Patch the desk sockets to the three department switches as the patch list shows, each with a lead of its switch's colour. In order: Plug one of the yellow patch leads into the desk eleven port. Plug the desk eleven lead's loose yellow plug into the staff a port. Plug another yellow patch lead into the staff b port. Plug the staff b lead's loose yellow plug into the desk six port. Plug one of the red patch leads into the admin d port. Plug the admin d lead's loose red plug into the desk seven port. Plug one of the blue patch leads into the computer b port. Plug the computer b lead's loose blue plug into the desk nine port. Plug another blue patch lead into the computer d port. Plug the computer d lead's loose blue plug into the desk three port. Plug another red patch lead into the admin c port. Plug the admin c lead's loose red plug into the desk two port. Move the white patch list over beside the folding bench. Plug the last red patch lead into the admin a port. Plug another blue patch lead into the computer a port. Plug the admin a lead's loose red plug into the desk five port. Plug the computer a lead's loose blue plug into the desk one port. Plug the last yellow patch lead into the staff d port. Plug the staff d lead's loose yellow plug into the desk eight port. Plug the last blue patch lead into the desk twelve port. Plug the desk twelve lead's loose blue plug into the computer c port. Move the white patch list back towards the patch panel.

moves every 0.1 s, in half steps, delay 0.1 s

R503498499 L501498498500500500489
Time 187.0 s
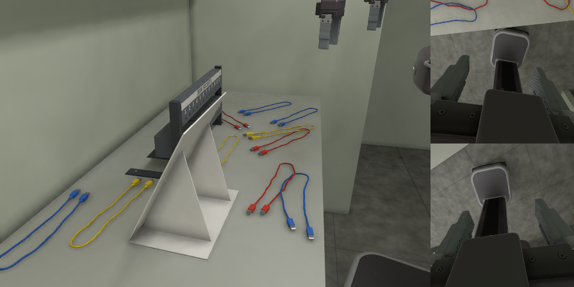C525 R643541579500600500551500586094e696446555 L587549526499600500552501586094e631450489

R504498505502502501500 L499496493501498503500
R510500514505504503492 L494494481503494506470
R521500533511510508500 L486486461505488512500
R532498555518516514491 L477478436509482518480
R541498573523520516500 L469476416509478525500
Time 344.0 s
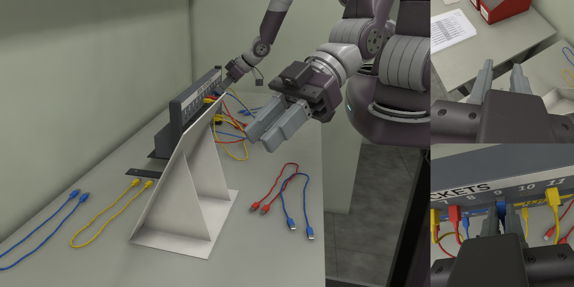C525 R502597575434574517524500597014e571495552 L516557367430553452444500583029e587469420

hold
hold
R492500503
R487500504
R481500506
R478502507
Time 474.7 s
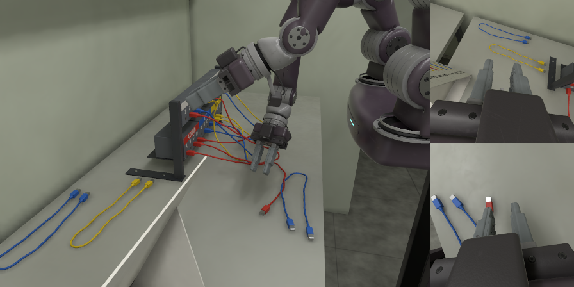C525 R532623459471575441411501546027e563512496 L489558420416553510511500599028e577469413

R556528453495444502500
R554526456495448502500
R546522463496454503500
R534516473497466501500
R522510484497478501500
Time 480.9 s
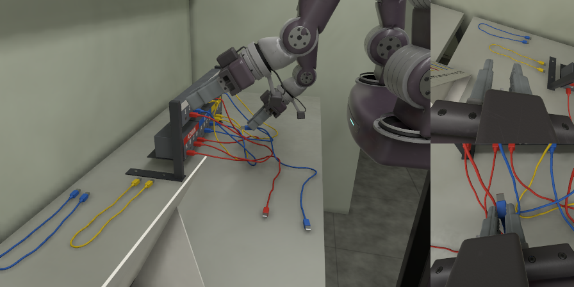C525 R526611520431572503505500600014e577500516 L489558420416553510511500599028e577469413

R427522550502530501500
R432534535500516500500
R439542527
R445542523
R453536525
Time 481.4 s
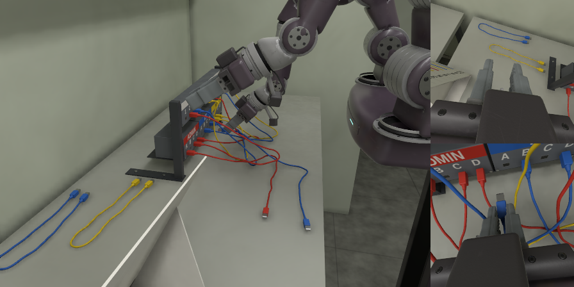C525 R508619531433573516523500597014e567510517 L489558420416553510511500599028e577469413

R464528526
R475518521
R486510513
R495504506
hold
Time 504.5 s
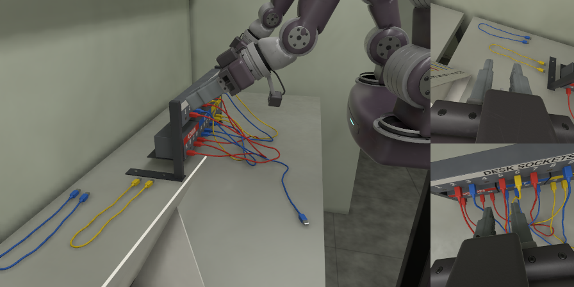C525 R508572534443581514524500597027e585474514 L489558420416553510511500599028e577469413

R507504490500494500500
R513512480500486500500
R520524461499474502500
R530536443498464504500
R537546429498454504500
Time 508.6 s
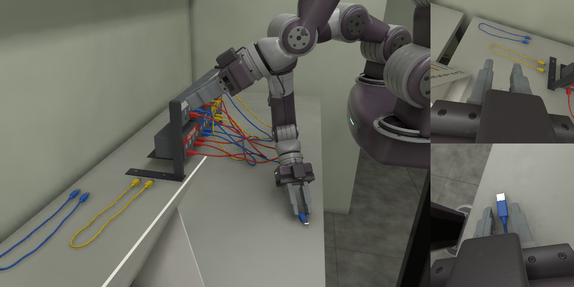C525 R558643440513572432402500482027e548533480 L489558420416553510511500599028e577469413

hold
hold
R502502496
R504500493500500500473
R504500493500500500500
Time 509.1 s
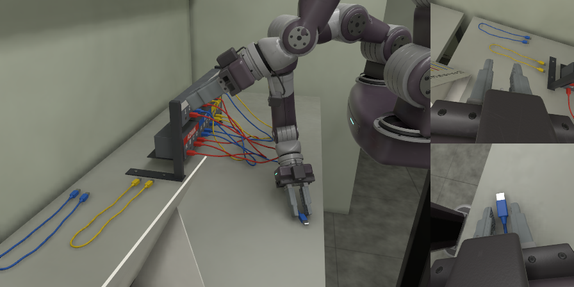C525 R558644440513572432402500482026e548533480 L489558420416553510511500599028e577469413

hold
hold
R503498499
R502490501
R502480501
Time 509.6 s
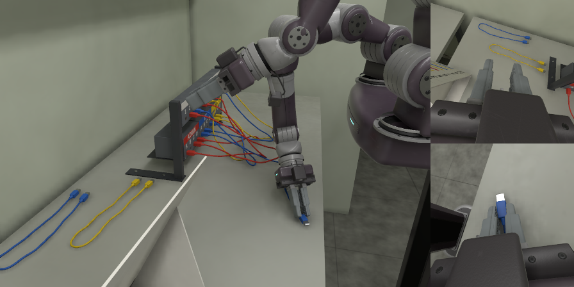C525 R558644439513572432402500482014e549533479 L489558420416553510511500599028e577469413

R502462501
R502446501
R502438501
R503442499
R503456499
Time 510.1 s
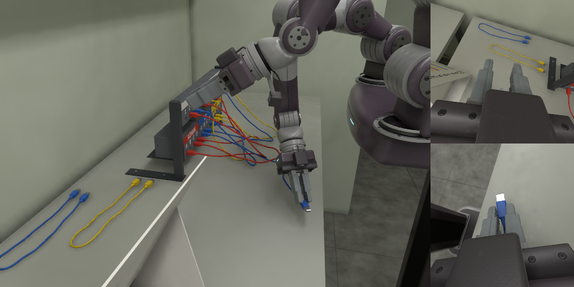C525 R558631439512572432402500482014e551522480 L489558420416553510511500599028e578469413

R502472501
R502486501
hold
R502498501
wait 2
R501492507500506500500
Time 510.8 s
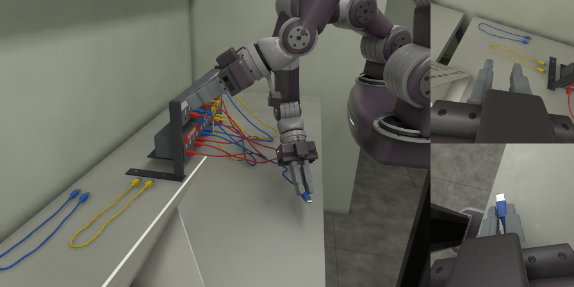C525 R558626439513572432402500482014e553516481 L489558420416553510511500599028e577469413

R497484514500514500500
R491470527500526500500
R485458537500538500500
R482450547500548500500
R480446551500552500500
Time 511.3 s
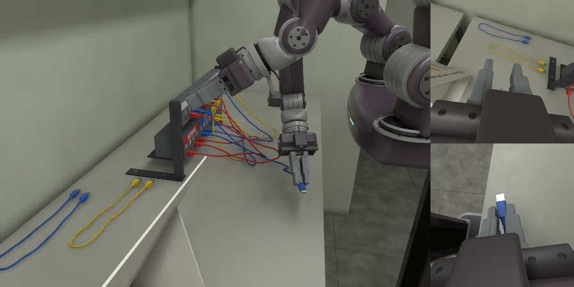C525 R555620444500572431400500501014e554510486 L489558420416553510512500599028e577469413

R476446551500554500500
R473450551500554500500
R469454551501554503500
R467456550501554503500e538458513
R465460550500554500500e550460508 Le503502499
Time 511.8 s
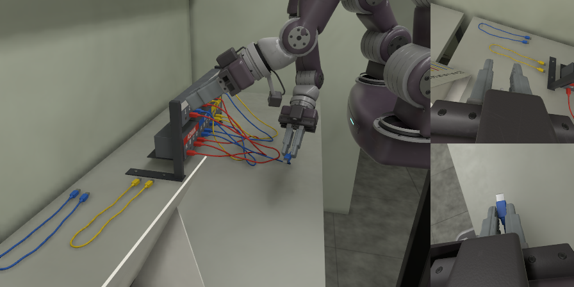C525 R548606458466572439413500549014e562496494 L489558420416553510512500599028e577469413

R463462549500554500500e556462505 Le500500500
R461464549500554500500e549464496
R461466549502554501500e546468495 Le498500499
R458468550502556501500e547472493 Le498500499
R457468552502556501500
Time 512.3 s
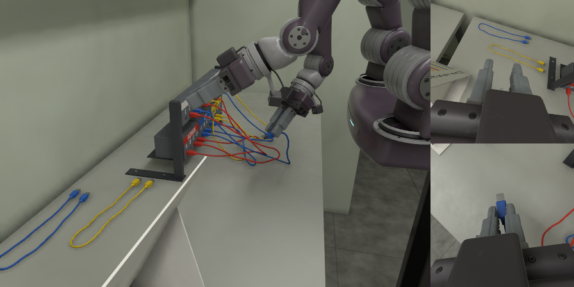C525 R538597472441572463447500585014e575486495 L489558420416553510511500599028e578470413

R451470551502554501500
R444474552502554501500
R435480547500548500500
R429488542499542502500
R428492539501538503500
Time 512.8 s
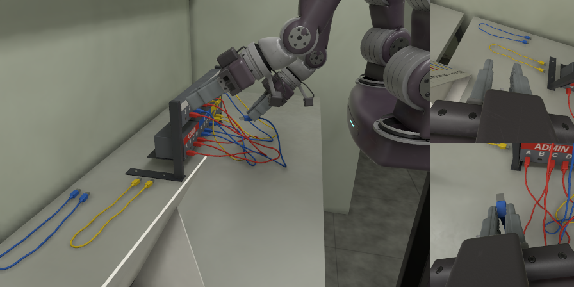C525 R524590486431572495493500600014e581482493 L489558420416553510511500599028e578469413

R429496537502534501500
R431502532500528500500
R434508527500520500500
R439516522502512501500
R445522519501506503500
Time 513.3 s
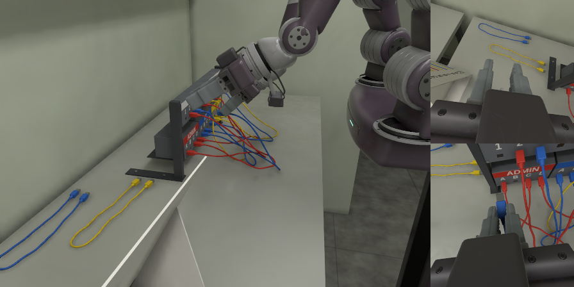C525 R504590495432572515521500598014e572486493 L489558420416553510511500599028e578469413

R451522515
R457520514
R469516508
R482510504
R493502501
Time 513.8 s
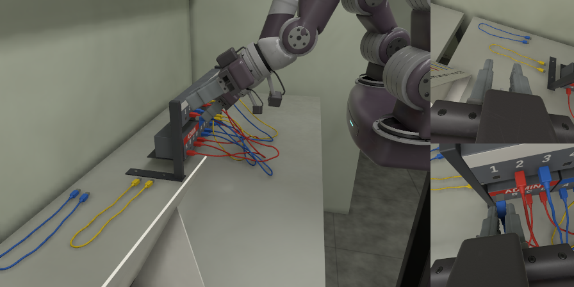C525 R492596499432571517524500597014e564494495 L489558420416553510511500599028e578469413

hold
hold
hold
R497500501
R493500501
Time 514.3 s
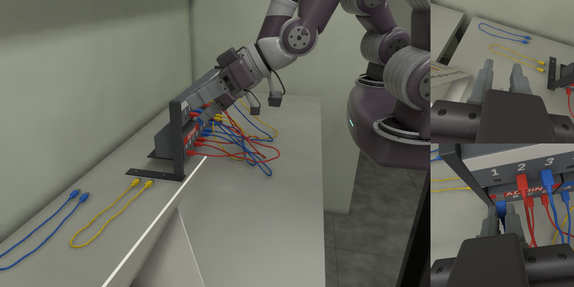C525 R491596499432571517524500597014e563495495 L489558420416553510511500599028e578469413

R487498502
R485498503
R484498505
R484498505
R484500505
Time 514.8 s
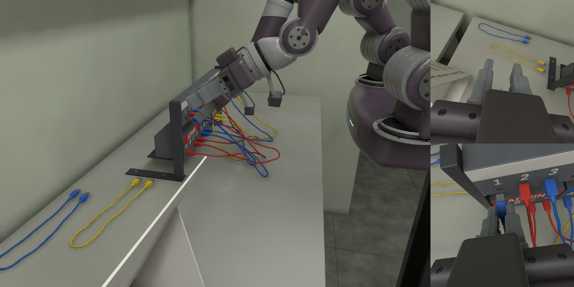C525 R486597500432571517524500597014e561496496 L489558420416553510511500599028e578469413

R487498504
R489498503
R489498503
R492498503
R493498501
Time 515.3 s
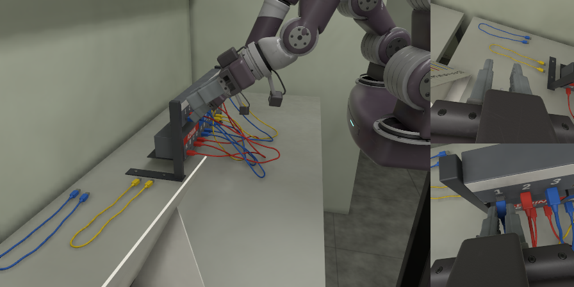C525 R483597501432571517524500597014e559497496 L490558420416553510511500599028e578469413

hold
hold
R490498502
R485498503
R479500505
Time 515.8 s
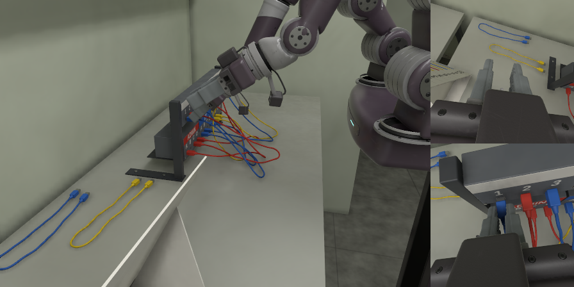C525 R483597501432572517524499597014e559498497 L490558420416553510511500599028e578469413

R477500506
R479498505
R480496503
hold
R479498505
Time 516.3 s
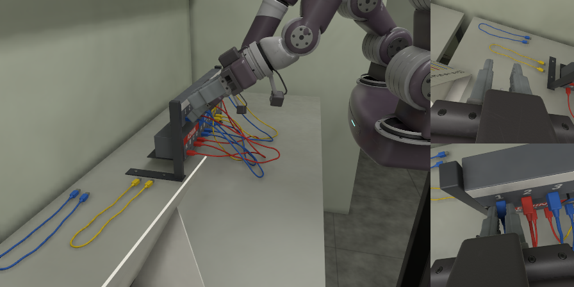C525 R482597501433572517524500597014e558498497 L490558419416553510511500599028e578469413

R479500505
hold
hold
R479498505
R477496506
R477494506
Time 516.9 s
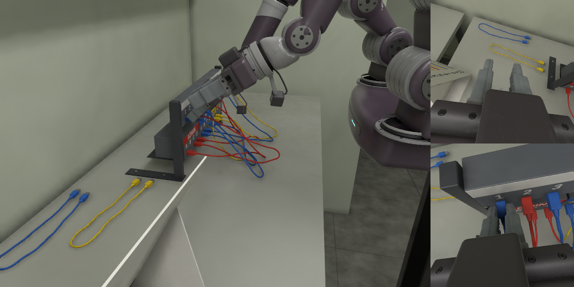C525 R482597501433572517524500597014e558498497 L490558419416553510511500599028e578469413

R476494508
R474496507
R473498504
R474500507
hold
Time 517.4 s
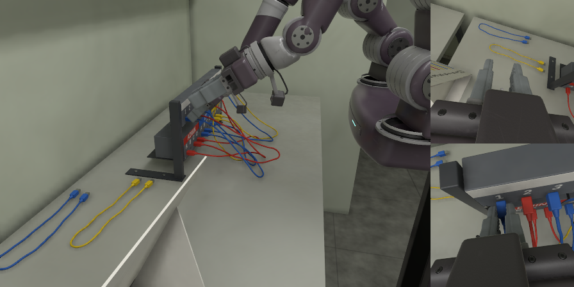C525 R482597501433573517524499597014e558498497 L491558419416553510511500599028e578469413

hold
R474498507
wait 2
R479498505
R487498504
R493496501
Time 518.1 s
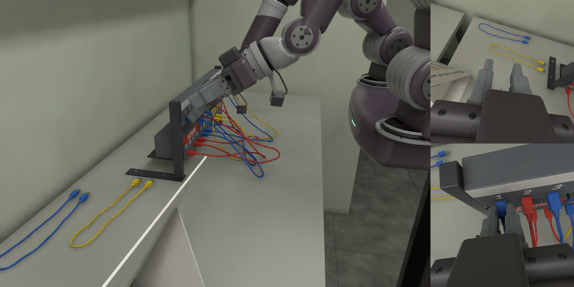C525 R482597501433572517524500597014e558498497 L490558419416553510511500599028e577470413

R498496499500500504510
R500496500
hold
R507490499
R507482499
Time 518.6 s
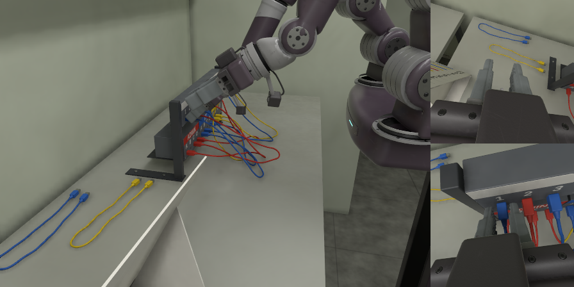C525 R481597501432571517524500597024e559498497 L489558420416554510511500599028e577469413

R513468498
R522454496499500497503
R540440492498500490500
R556430488497500485504
R561432487496500482500
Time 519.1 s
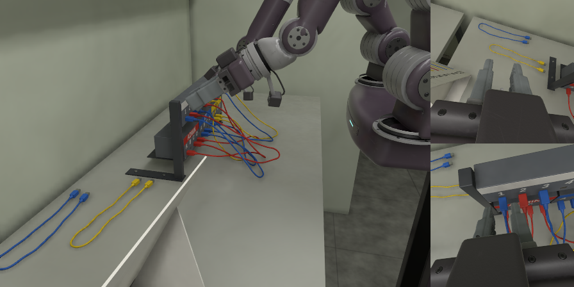C525 R488585500435574516524500597028e566489497 L489558420416553510511500599028e578469413

R557440487497500485500
R543458491498500487500
R528474494497500492500
R513490498498500495500
R506498501
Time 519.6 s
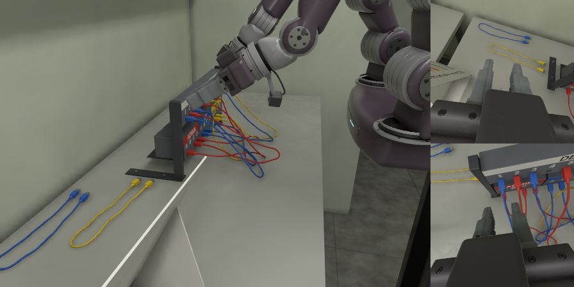C525 R498572497442580514523500597028e579477497 L489558420416553510511500599028e578469413

hold
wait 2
R503498499
B503500500
B513500500
B527500500
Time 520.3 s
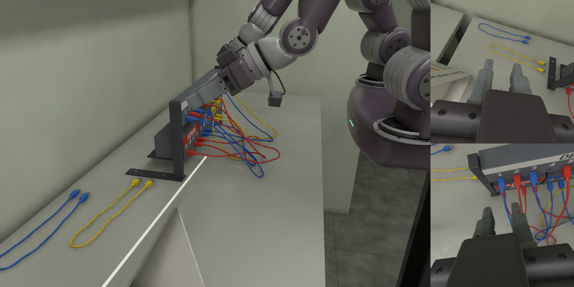C525 R498573497443581514523500597028e579477497 L489558420416553510511500599028e577469413

B540500500
B550500499
B556500499
B557501500
B553501500
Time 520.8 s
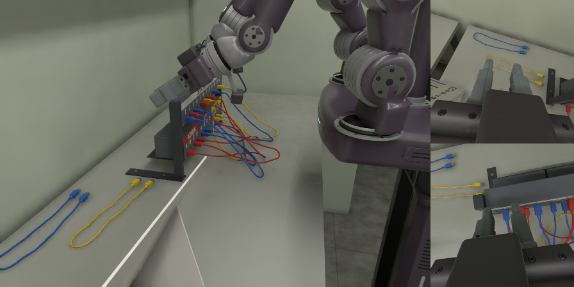C525 R477573503443581514524500597028e557477503 L467558426416553510512500599028e555470419

B546500500
B536500500
B524500500
hold
hold
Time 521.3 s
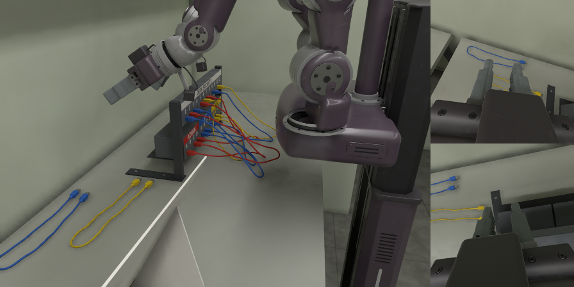C525 R454573508443581514523500597028e536476508 L445559431416554510512500599028e535469424

hold
hold
hold
hold
hold
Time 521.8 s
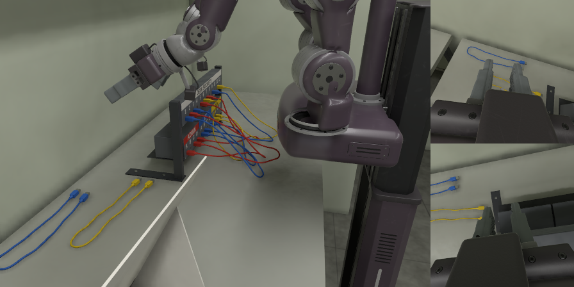C525 R455572508443581514523500597028e536477509 L446558431416553510512500599028e534469424

hold
hold
hold
R508498511500502500500 L499506506498506499500
R517496524501506503500 L498518512498514499500
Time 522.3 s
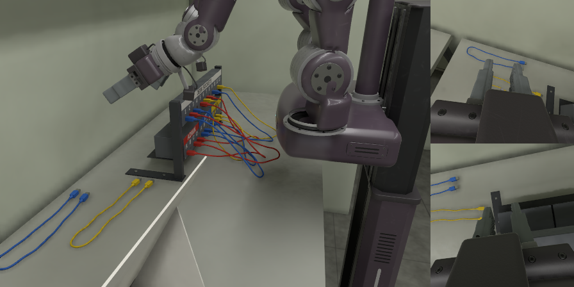C525 R455573508443581514523500597028e536476509 L446558431416553510512500599028e534469424

R533492544504510505500 L500536522497524496500
R550490564505514507500 L499550531497536494500
R560488579505518507500 L498560539495544493500
R565488588505520507500 L497568544495550493500
R566488591505522507500 L499572545495552493500
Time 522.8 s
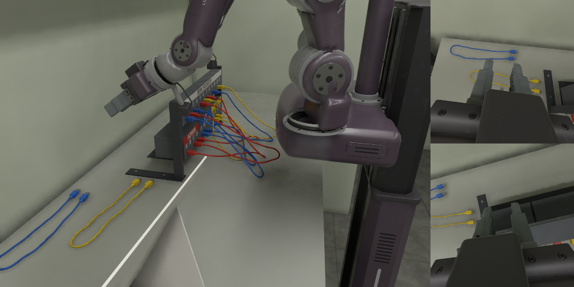C525 R464571522441578522533498594028e543473513 L445569438424558529537502593028e522474422

R566488589508522506500 L500574543495552493497
R568488590508522506500 L500574543495552493497
R568488590507522508500 L501572541494552495500
R570488591505522507500 L501572541493552496500
R570488591506522505500 L501572541491552495500
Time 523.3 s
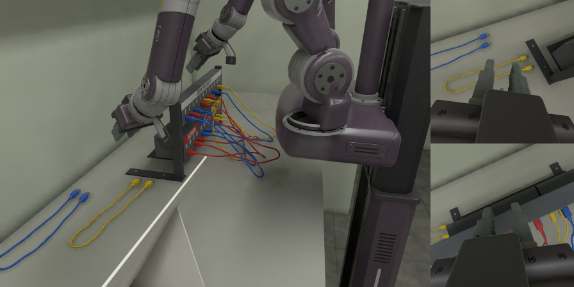C525 R481568546442572537551497586028e555469519 L444590450450564558576502564025e501488418

R568488590508522506500 L501570541491552495500
R568488590508522506500e536504510 L502570539493550496500e466536505
R568488590508522506500 L501572537492550498500e447570515
R570488591508522506500e525504508 L501572537491552500500e448574522
R568486590507524508500e519502512 L499572536491550500500e457576527
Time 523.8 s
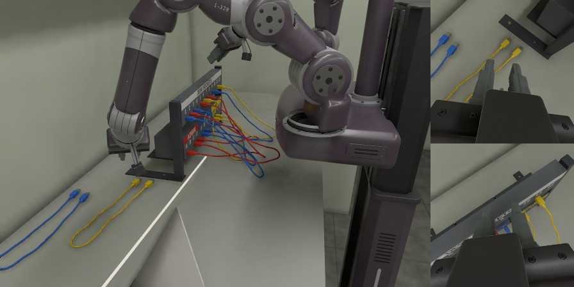C525 R499565569446566551566496575028e565469522 L445610461484570569598502521025e485506421

R570488591507524508500 L502570535491548500500
R572486592508522506500 L501564532491546500500
R572486592508522506500 L501558528491540500500
R572486592508522506500 L501540519493530501500
R571486589507522508500 L502522510497518501500
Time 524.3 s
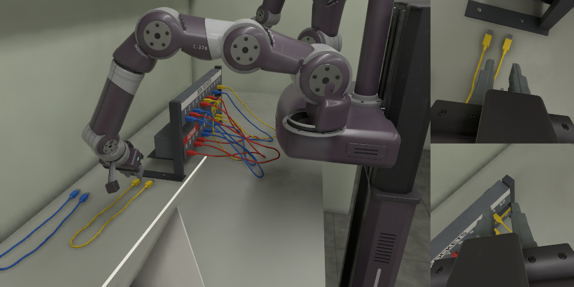C525 R517562593452559565579498561028e569470526 L445629469516576563597500476025e476527429

R567486583505522507500 L502510505
R560488572506520505500 L502502501
R544490554505514503500
R529492535504510502500 L501498498500500500500
R515494515
